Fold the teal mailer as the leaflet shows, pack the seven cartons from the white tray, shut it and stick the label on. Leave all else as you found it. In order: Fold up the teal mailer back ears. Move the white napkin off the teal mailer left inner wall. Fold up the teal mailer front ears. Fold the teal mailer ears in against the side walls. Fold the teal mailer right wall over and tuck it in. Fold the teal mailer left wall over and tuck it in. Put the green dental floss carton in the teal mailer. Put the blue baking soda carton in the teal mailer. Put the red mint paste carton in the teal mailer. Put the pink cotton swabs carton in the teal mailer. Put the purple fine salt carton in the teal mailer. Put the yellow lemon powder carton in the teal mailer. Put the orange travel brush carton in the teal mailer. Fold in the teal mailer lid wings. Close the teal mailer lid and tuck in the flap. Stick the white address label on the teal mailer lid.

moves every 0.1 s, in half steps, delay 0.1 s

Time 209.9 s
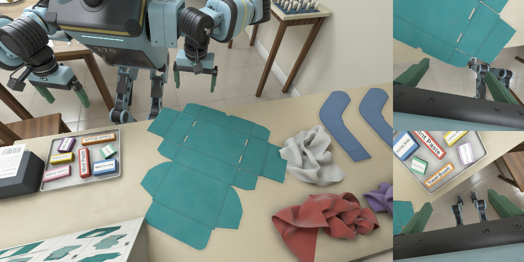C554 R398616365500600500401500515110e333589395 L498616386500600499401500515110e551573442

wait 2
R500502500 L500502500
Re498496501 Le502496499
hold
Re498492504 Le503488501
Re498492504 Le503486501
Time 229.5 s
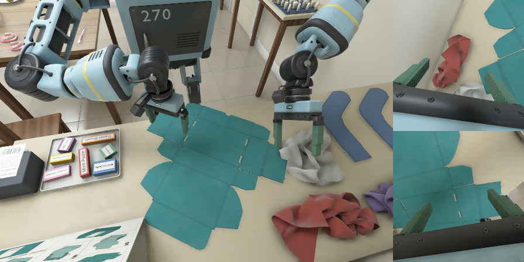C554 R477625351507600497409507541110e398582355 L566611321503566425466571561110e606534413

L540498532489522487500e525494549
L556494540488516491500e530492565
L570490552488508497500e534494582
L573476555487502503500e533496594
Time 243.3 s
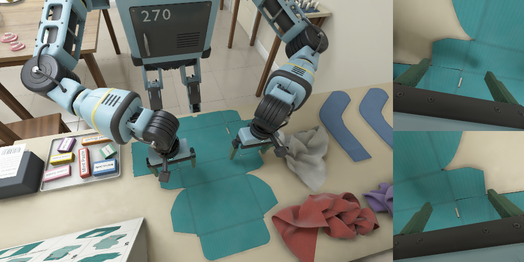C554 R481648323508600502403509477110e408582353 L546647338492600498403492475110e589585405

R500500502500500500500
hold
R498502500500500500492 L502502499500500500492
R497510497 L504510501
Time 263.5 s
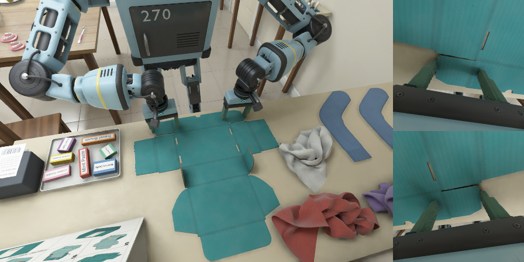C554 R470653369506600502403507478081e390591362 L540652384493600498403493477081e604588431

R516466504505498479500 L482466498495500521500
R519456505507500471500 L480458497493502529500
R521452505508500465497 L476454496492502535497
R525454508509498461500 L472456495491500539500
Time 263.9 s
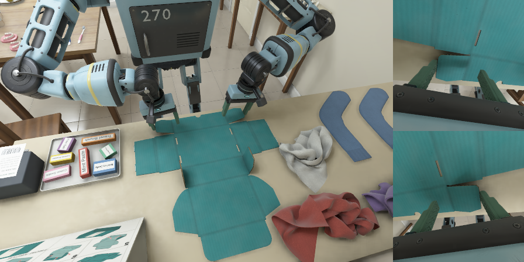C554 R471646369517598504404518478081e385589363 L539645383483598496404482477081e607585434

R527460508509498461492 L470460495493500539491
R525466506509500461500 L474464496493500539500
R523472506509500463484e460496521 L477472494491500537484
R525480506508500465500 L475480494492500535500
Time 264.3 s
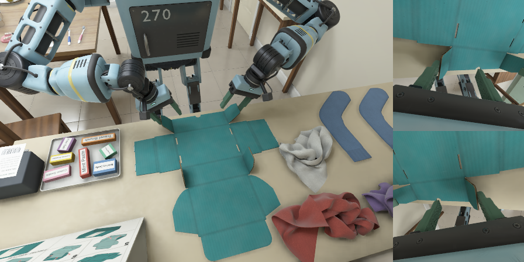C554 R476637370543590510413544479071e376588367 L533637382457590490413456479071e611581442

R533488508507500469480 L467488492493500531480e503498513
R539506509505500479500 L461506491495500521500
R543520510502500490482 L458522488498500510483
R537538509 L463538491499500504500
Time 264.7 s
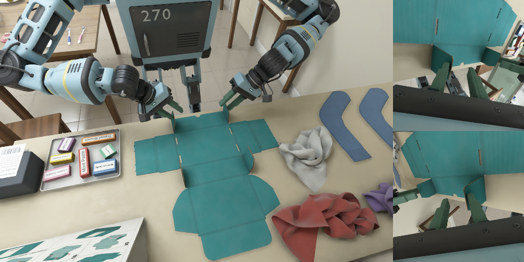C554 R483635372561578514424563482036e373590370 L526635381439578486424437482036e611581444

R529548507500500498497 L470548495500500502496
R521556505 L478554497
R516552504 L482552496
R510532502 L490534498
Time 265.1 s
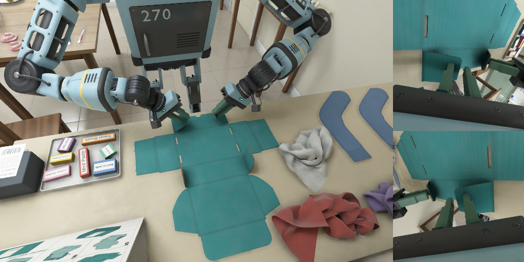C554 R490645373563576515426564483020e379597371 L520644379437576486426435483020e607589441

R502512500
hold
hold
R486466497498500508500 L514464503502500490500
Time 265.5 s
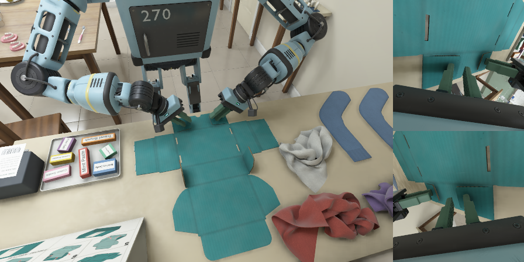C554 R491649374563576515426564482020e381599372 L518648379437576486426436483020e605591441

R473432493494502517518e493462470 L531430507504500482508
R465424490484506523500 L549422510504500474500
R463440491476508525500 L561436511507500471509
R465458494466512523500 L567452495509502471500
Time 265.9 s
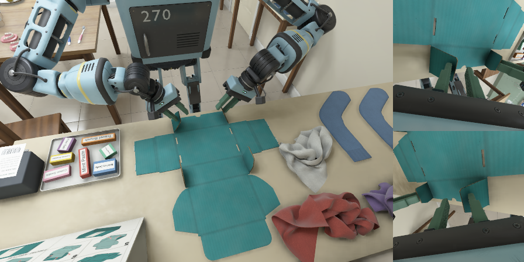C554 R485637372553585507418553480038e379593368 L526635381449585488417447481034e609584440

R469474493458518519500 L564470474513502472500
R473482493453520517500 L547486441516504477500
R475484492449518515500 L529496412516504483500e468502412
R481492493450514513500 L520498400517504488500
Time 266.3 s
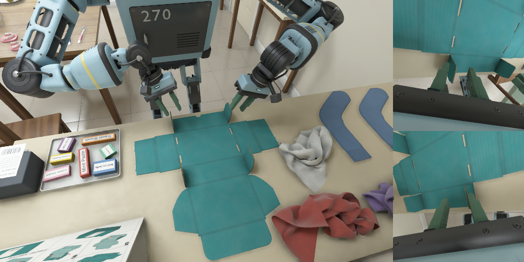C554 R479631371539588474409533477038e383592366 L537630372465593497409465478036e610579433

R489500495448512510500e546530505 L518498399515504487500
R494508499447512508500e550534508 L519500404515504487500
R496510499447510506500e549534512 L519498402516504485500
R498512501447508506500e546532513 L519498402516504485500
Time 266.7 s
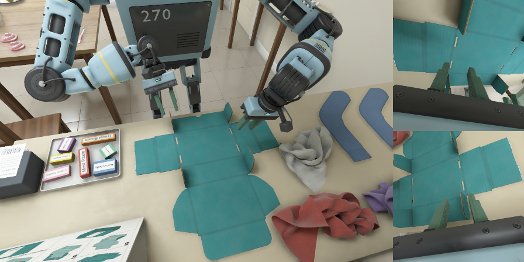C554 R476632370529574439405517475038e392599367 L542629351473596510406476477036e599579413

R500512502450506504500e540536522 L518502408516504485500
R500508502458506504500e526538531 L514508425516502485500
R500506502466506504500e515534532 L511516445516502483500
R500504502470504503500e510528529 L511518453515502481500
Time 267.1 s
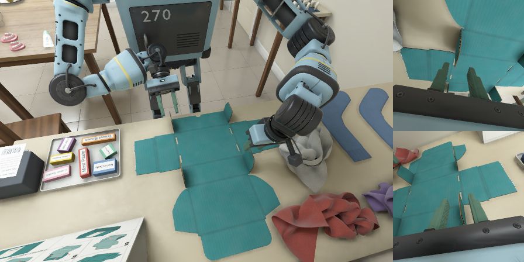C554 R476634370523550416403505476038e400606372 L545630333483596523403488477036e583575394

R499506504475502502500e506524526 L509518461515502481500
R498504501485502501500 L506512477509500488500
R500500500
hold
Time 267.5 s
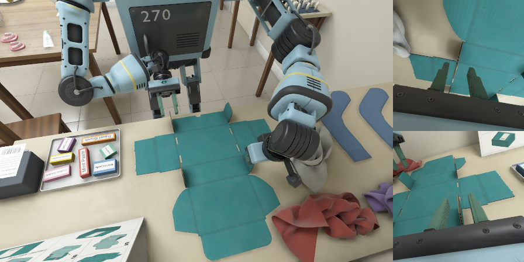C554 R475635371521537410403500477038e401611377 L546633327492594532403500477036e567571384

hold
hold
hold
L498500500
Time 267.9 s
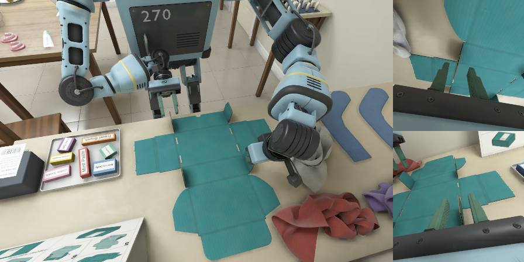C554 R476635371521537410403500477038e401611377 L546633327493595532403500477036e567571384

R498500500
hold
hold
R500502500 L500506500
R502512500e492510515 L498526500
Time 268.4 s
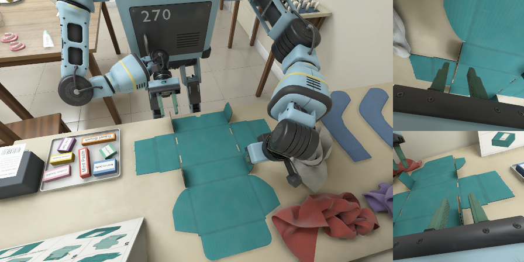C554 R476635371521537410403500477038e401611377 L546633327493595532403500477036e567571384

R502524500e485518529 L498546500
R502530500500500502500e481522535 L498556500
R502528500e482520533 L498554500
R500518500e489512522 L498534500
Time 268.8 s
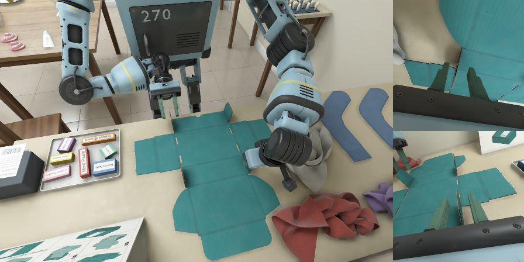C554 R476639371521537410403500477038e399614381 L546641326493595532403500477036e563575383

R500506500 L500512500
hold
R502500500500500500462 L500502500500500500464
hold
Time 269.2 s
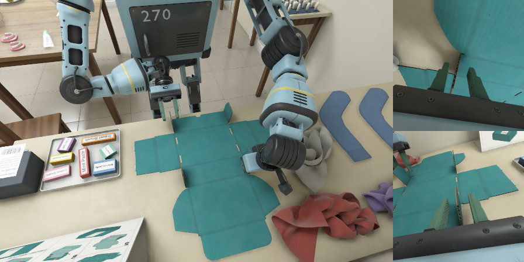C554 R476641371521537410403499477038e397616384 L546646327493595532403500477036e561576383

R500500500
hold
hold
hold
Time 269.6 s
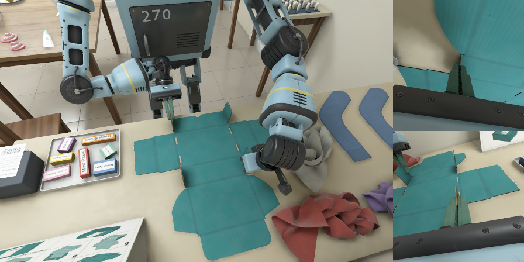C554 R476641371521537410403500477002e397616384 L546646326492595532403500477002e561576383

hold
hold
R501498494514500503500e491500504 L501494502488500497500
R503496488525500506500e486502509 L499490506479500495500
R505496487531500507500e491500504 L500488510473500493500
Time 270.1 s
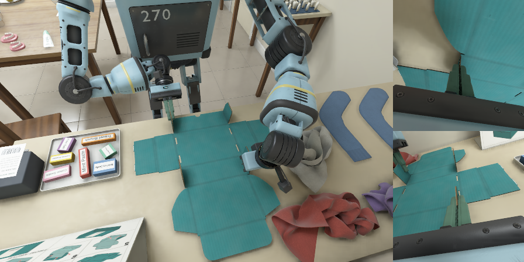C554 R477641370521543412403500477002e397616385 L546645327494596526403500477002e564577384

R503496486535500510500 L498486510471500493500
R504496484536500511500 L495486511469500493500
R504498482537500509500 L495486511466502494500
R504500482537500509500 L497488512466502494500
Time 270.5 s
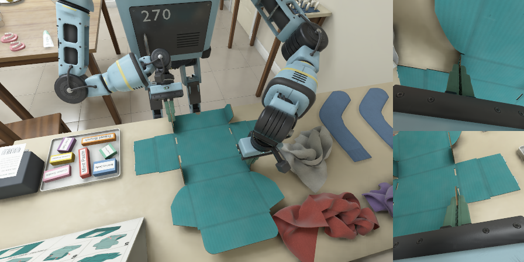C554 R477640367517565426403499477002e396615384 L545642329500600505403501476002e579578393

R504500482535500508500e511488478 L497490514469500493500
R504502482535500508500e513482470 L497490514469500493500
R504504482537500509500e513482470 L495490513468502494500
R504506482537500509500e516486477 L496492516468502494500
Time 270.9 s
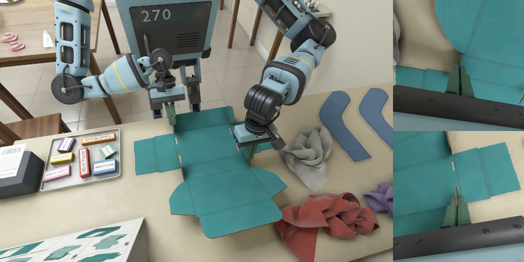C554 R478639363512584447403500477002e398612379 L544640332505598481403500476002e589579401

R504506484537500509500e516490483 L496492518469500493500
R504508484535500508500 L494494517469500493500
R504508482535500508500 L494494515469502493500e520506529
R506510483535500508500e521486480 L496496516468502494500e518508529
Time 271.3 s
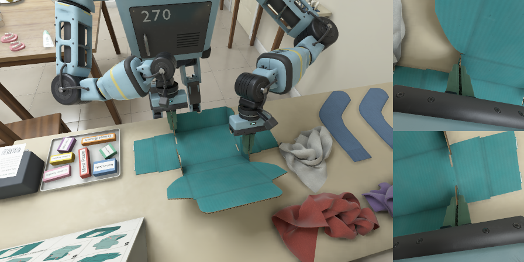C554 R479640359506596471403500477002e401610375 L543638336511590458403501476002e595581408

R506512485535500508500e520476470 L496496516468500494500e513514530
R504512484535500508500e516470467 L496498518469500493500e510520529
R503514486535500508500e518468467 L494498517467500492500e508522529
R503516486535500508500e520468470 L496500516466502494500
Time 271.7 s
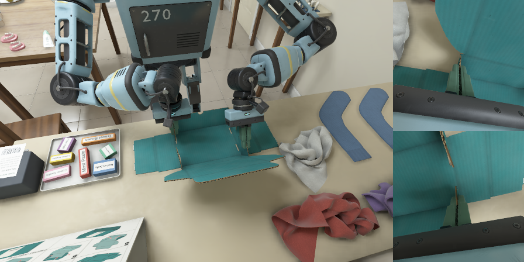C554 R480642356500600498403500477002e406605369 L543637339515577439403501476002e597583414

R503516488535500508500e523470471 L496500516468502494500
R503516488535500508500e524472475 L496502518468500494500
R503516488535500508500e530472476 L496502518467500492500
R502512492525500506500e523478483 L497502512477500494500
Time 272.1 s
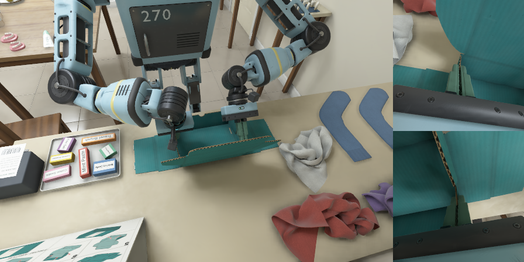C554 R481645353494596526403500477002e410598363 L542638343519559422403500477002e598589420

R501506496 L497500505
hold
R500502500500500500500 L498500500
L498500500498502501500
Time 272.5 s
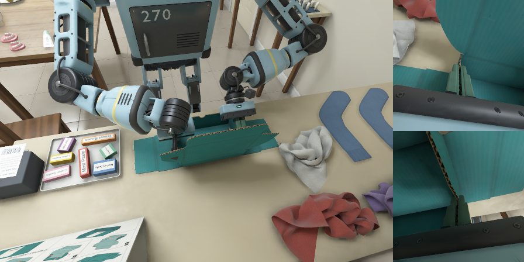C554 R481646353492594533403500477002e413595361 L541638344520554418403501476002e597591422

hold
hold
hold
R500504498502500500500 L497504503490500500500
R500506498506500501500e506492493 L496508509482500498500
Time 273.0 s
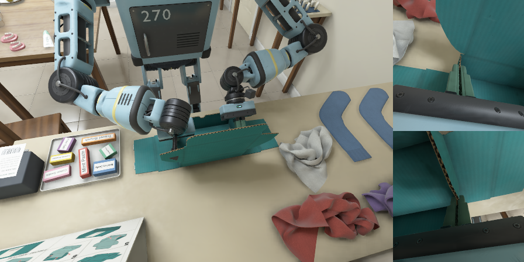C554 R481646353492594533403500477002e413595361 L541638344520553418403500477002e598591422

R500508498508500502500e506486491 L497512512481500495500
R500508498506500501500e506488493 L498514510482500496500
L498514508486500497500
L498514508488500499500
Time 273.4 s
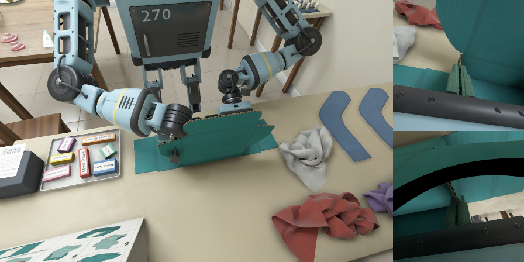C554 R481646352491592538403500477002e415593359 L541639346522540411403500477002e596596425

L500514508490500500500
L498514510486500497500
hold
R499506498500502500500
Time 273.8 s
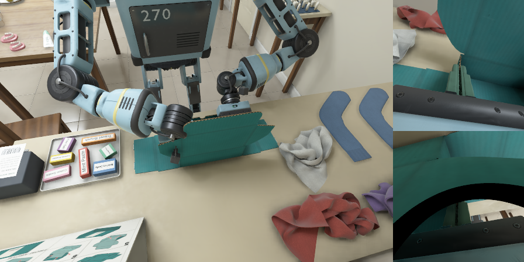C554 R481647352491592538403500476002e415593359 L541639347522534409403501477002e595597426

hold
hold
L498512510494500501500
L498510510500502502500
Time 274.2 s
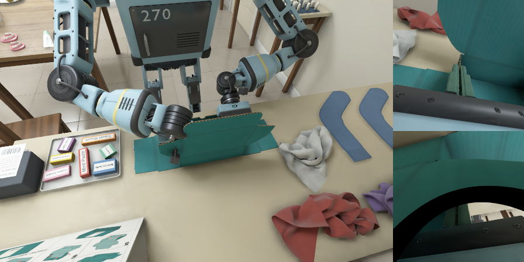C554 R481647352491592539403500477002e415593359 L540639347522534409403501476002e595597426

L498508510504502501500
R500504500 L498508510506502501500
L496510509501502502500
L497514505498502501500
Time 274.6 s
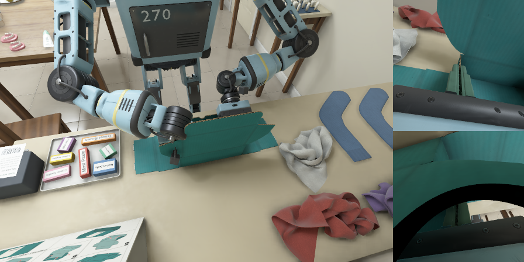C554 R481647352491591539403500477002e415593359 L541639348523536409403501476002e595597427

hold
L497514505498502501500
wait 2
R502504499498500500524
hold
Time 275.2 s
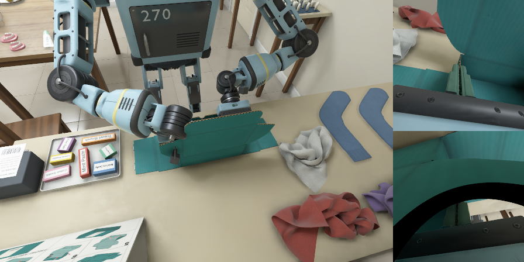C554 R481647352491592539403500477002e415593359 L541639348523535409403500476002e595598427

R500502500
hold
R498494500
R500460502490500498500e481476485 L497514505498502500500
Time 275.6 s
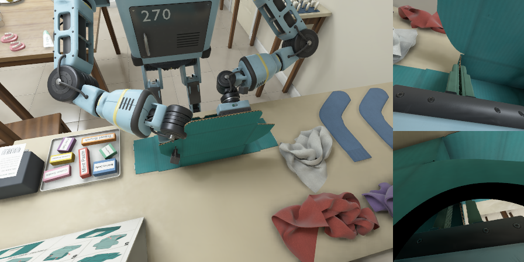C554 R481647352491592538403500477026e415593359 L541639348522535409403500476002e595598427

R493426502481500493474e461456472
R471424493477502484500e427460480
R445442479479504476500
R428456464480504471500 L499514504
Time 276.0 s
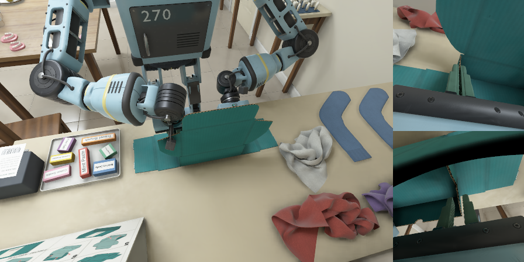C554 R478635352496596527403503477010e406587356 L540639348522535409403500477002e595598427

R421470459481504467500
R418478458484504465500 L501514504497500505500
R417486460488502466500 L503514505496500509500
R418504466493502468500 L505514505495500511500e504498507
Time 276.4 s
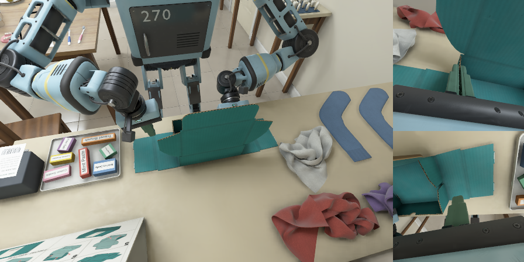C554 R462628344520597512405523478000e379583362 L540639348521535409403499477002e596598427

R419524470499502469500 L505514505495500511500
R422540475505502470500 L505514505495500511500
R430548481507500471500 L505514505495500511500
R459560490506500477500
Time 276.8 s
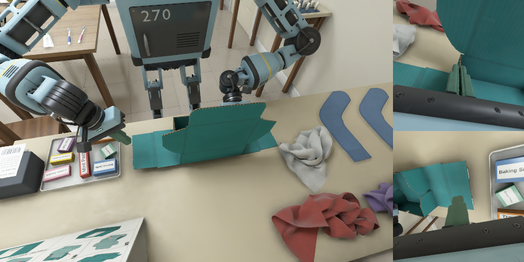C554 R444631338543590510413544479000e358580376 L541639348519535408403491477002e597596429

R493568496504500484500
R521570505502500490500
R531562507501500494500e523530497
R521538505
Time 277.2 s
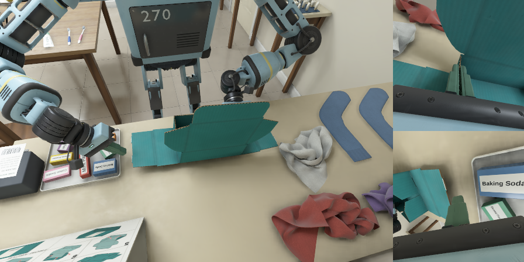C554 R441645337555583513420556481000e356585382 L542639348518534408403489477002e598596429

R508512500
hold
hold
R523488506
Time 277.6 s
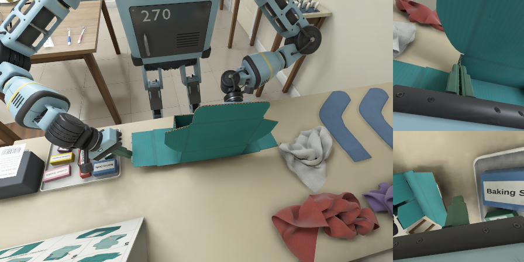C554 R443650338556582513420557481000e358587381 L542639348518534408403489477002e598596429

R547474511500500502500
R553460513499500506500
R554452515498500508500 L497514503498500501500
R554452513498500508500 L494516501499500498500
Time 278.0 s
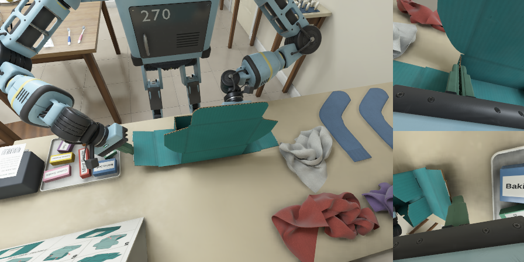C554 R450645339554583512419555481000e360587379 L542639348519535408403490477002e598596429

R551454512498498508517 L492516500500500492500
R547458511497500505500 L492514500500500490500
R545464509495502503534 L492514500500500490500
R538478503492506500500 L494514501499502494500
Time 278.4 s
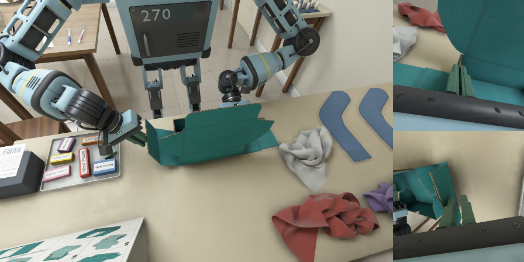C554 R460634342549586510416550480016e366587373 L541639348521535409403497476002e596597428

R533488500486508497528 L494514501499502498500
R528498496483510494500
R526504494481512491526
R530510495480514487500
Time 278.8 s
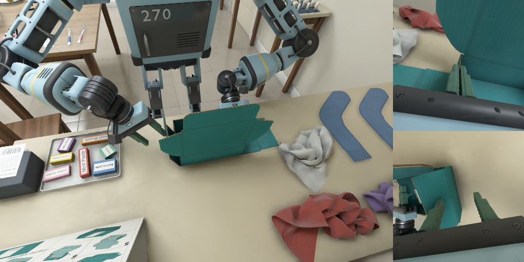C554 R467631342551586500416550480059e369588372 L541639348522535409403501476002e596597427

R536512496479514485500
R542510496479516485497e513530513
R546506497479516487485
R548506495478516491500
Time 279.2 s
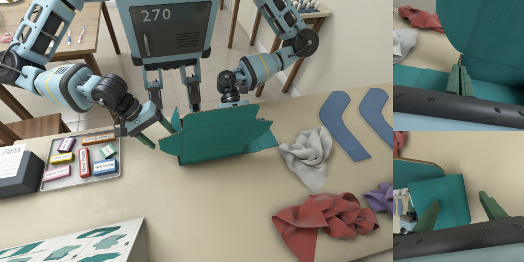C554 R475633341558579481419555481076e370594375 L541639348522535409403500477002e596597427

R548506497479516493492
R547508501478514497500
R542512504479514503500
R530516503482510516500
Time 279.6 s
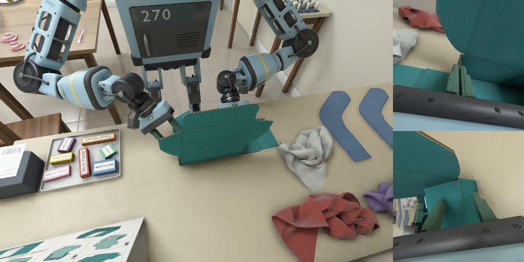C554 R485634341559571462420556481055e378603379 L541639348522535409403501477002e596597427

R516514502487504530503
R510516500489500536500
R506518499491500539500e556496470
R504518499493500539500
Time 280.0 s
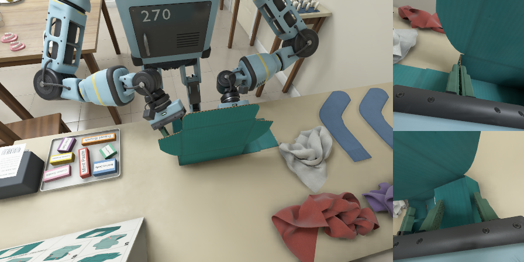C554 R489636342544575451410538479058e390608377 L541639348522535409403501476002e595597427

R502520499493498537500
R499526498493498537500
R493534496494500535484
R485538494494500523500
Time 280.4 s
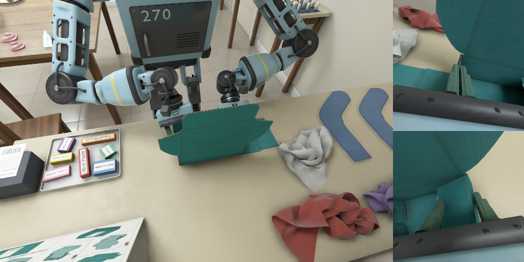C554 R489640342522581446403511477058e401607372 L541639348522535409403501476002e595597427

R479540495497500512473
R469528493500500510500
R467510492500498510470e477490492
R471504491500500508500 L501510502504500501500
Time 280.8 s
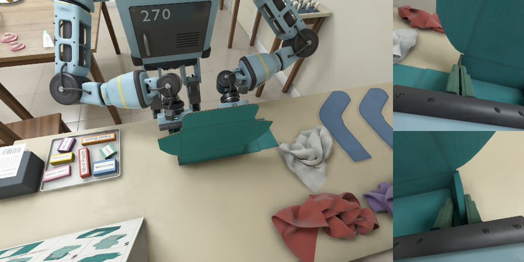C554 R485646341512581443403498477024e402607372 L540639348522535409403500477002e595597427

R481506493 L504506501510500502500
R492510498
R500510500
hold
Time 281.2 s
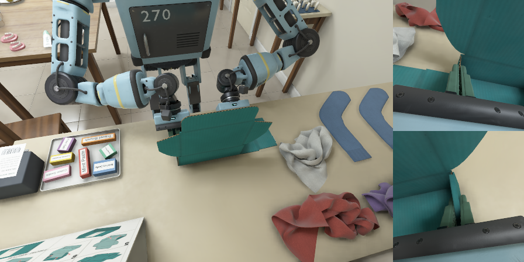C554 R483645340511581443403497477008e400606371 L540639348521538410402500478002e596597427

hold
R500518500501500506509
R502528500
R504536501
